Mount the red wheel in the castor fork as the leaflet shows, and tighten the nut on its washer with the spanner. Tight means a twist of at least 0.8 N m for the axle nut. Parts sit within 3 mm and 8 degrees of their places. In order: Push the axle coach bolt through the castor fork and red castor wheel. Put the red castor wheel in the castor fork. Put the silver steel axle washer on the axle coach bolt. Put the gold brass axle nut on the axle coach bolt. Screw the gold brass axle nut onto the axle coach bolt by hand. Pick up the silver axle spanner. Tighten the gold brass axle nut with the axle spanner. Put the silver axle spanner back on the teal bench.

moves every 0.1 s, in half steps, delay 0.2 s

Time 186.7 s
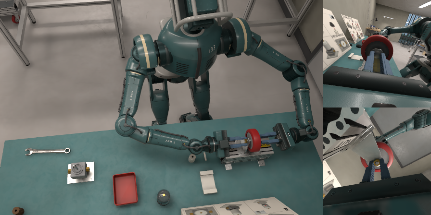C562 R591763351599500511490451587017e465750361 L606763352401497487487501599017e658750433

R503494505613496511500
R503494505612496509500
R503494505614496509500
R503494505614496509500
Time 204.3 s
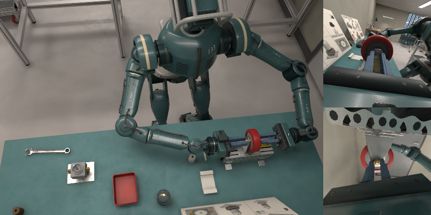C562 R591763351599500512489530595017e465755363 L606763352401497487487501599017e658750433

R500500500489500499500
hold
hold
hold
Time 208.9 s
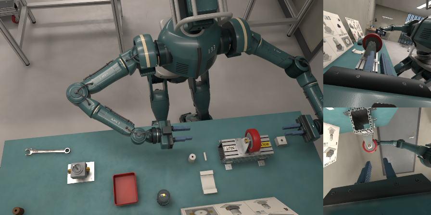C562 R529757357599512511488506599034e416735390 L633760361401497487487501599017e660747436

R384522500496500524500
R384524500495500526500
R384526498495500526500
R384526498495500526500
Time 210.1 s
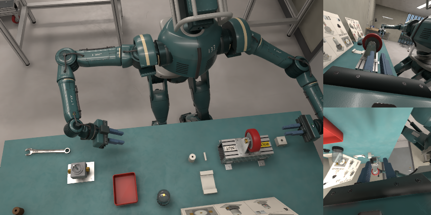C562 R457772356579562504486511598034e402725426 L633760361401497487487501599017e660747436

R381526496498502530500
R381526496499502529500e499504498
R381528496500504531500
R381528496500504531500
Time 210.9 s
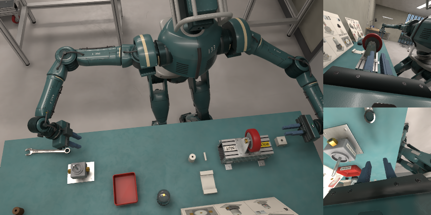C562 R408782355547589500487507599034e402723427 L633760361401497487487501599017e660747436

R379528497503510534500
R381530496503510534500
R383532496503510534500
R395530495502510532500
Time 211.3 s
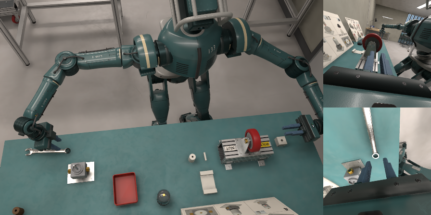C562 R382788354524597500492502600034e403724421 L633760361401497487487501599017e660747436

R410530495501508527500
R435528497499506521500
R458526497500504515500
R479516497
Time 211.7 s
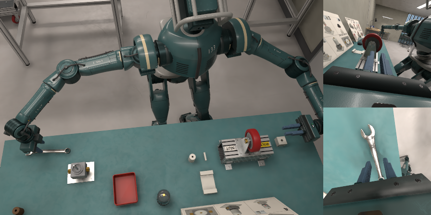C562 R362794353505600500498500600034e404727413 L633760361401497487487501599017e660747436

hold
hold
hold
hold
hold
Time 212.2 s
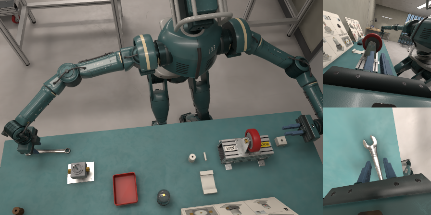C562 R358797353500600500499500600034e405729410 L633760361401497487487501599017e660747436

R499502498 L502500499
hold
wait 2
R500500500500500500492
R502504499
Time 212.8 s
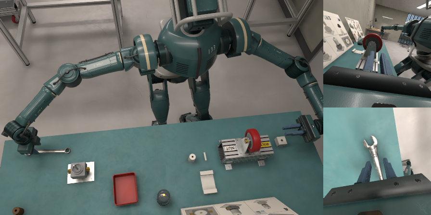C562 R358797353500600500499500600034e405729410 L633760361401497487487501599017e660747436

R504508499
R506510498
R506510498
R505510497
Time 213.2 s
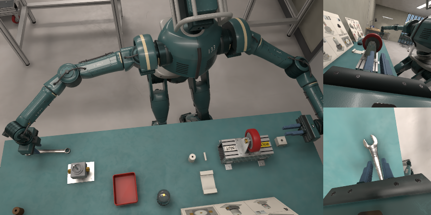C562 R358798353500600500499500600026e405729410 L633760361401497487487501599017e660747436

R505510497
R505510497
R502512499
R502512499
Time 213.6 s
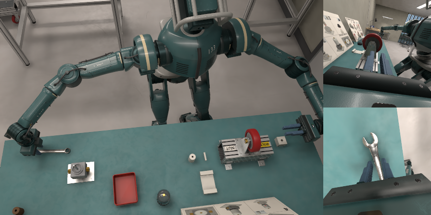C562 R360800352500600500499500600026e405729409 L633760361401497487487501599017e660747436

R500510500
R500508500
R500508500
R500508500
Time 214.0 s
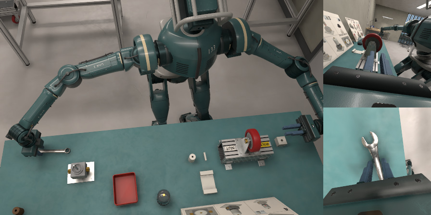C562 R360802352500600500499500600026e406730409 L633760361401497487487501599017e660747436

R500506500
R500506500
R500508500
R500508500
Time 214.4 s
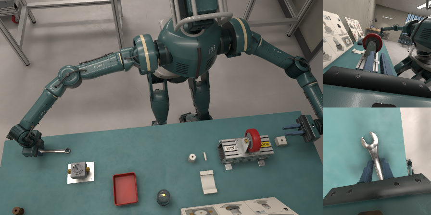C562 R360804352500600500499500600026e406730409 L633760361401497487487501599017e660747436

R500500500
hold
hold
hold
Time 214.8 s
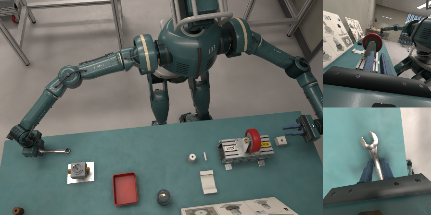C562 R360804352500600500499500600026e406730408 L633760361401497487487501599017e660747436

hold
hold
R500500500500500500474
hold
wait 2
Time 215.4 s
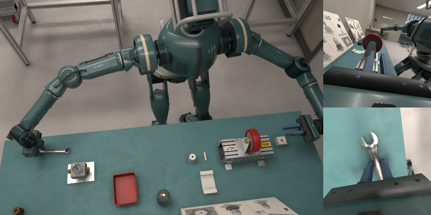C562 R360804352500600500499500600019e406730408 L633760361401497487487501599017e660747436

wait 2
R500482500
R504460501
R531444500498500494500
R560436499494502487500
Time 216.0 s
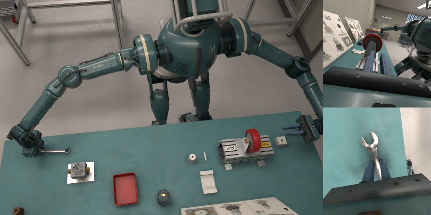C562 R360803352500600500499500600018e406730409 L633760361401498487487501599017e660747436

R582434497493502481500
R594432496494502477500
R602438496495502474500
R609444496495502474500
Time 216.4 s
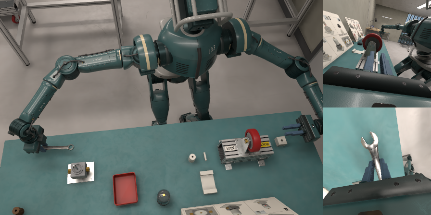C562 R371791352507600497500503600018e403725418 L633760361401497487487501599017e660747436

R611454497498500476500
R615460496502498475500
R617466496503498474500e499502504
R617470496504498476500e499508502
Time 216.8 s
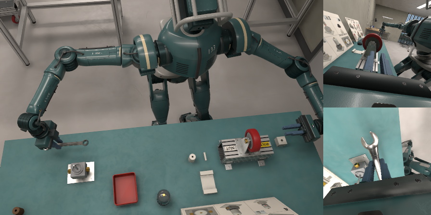C562 R392779351523597494502506600018e402721426 L633760361401497487487501599017e660747436

R617474498506498478500
R619476495506498476500
R619480495506498476500
R621478495506498478500
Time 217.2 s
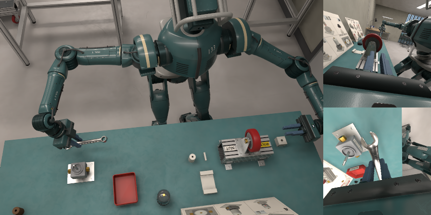C562 R417773351539592497501502600018e402722427 L633759361401497487487501599017e660747436

R621480495508496477500
R619482495508496477500
R617484496508496477500
R617484498506498478500
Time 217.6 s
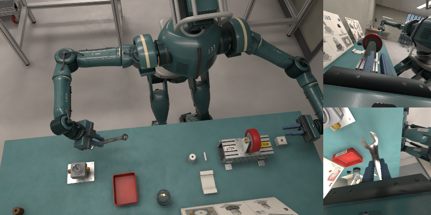C562 R442769350553585503499497600018e402723423 L633760361401497487487501599017e660747436

R617484498508498477500
R617484498508496477500
R619484495508496477500
R617482496506498478500
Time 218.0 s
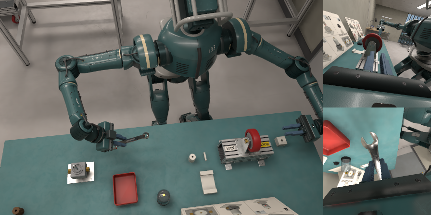C562 R466765350565575509497491600018e404725415 L633760361401497487487501599017e660747436

R617482498506498478500
R615482498508498477500
R615482498508500477500e526514443
R615480498506500478500e531514444
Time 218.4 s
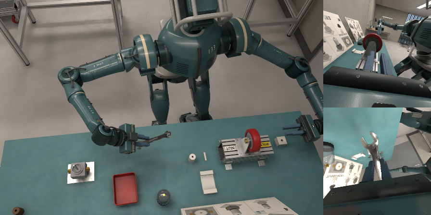C562 R491762349576563514492486599018e408730404 L633760361401498487487501599017e660747436

R616476500506500476500
R614478501508500475500
R614476501508502475500
R615474503508502475500
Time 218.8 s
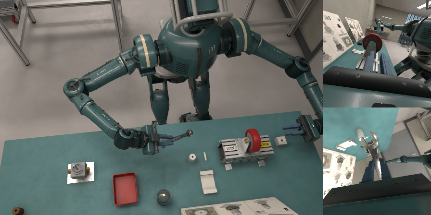C562 R515758349585549518489482598018e415734391 L633760361401497487487501599017e660747436

R613470505508504475500
R613468505508504475500
R612466508509506473500
R612466509509506473500
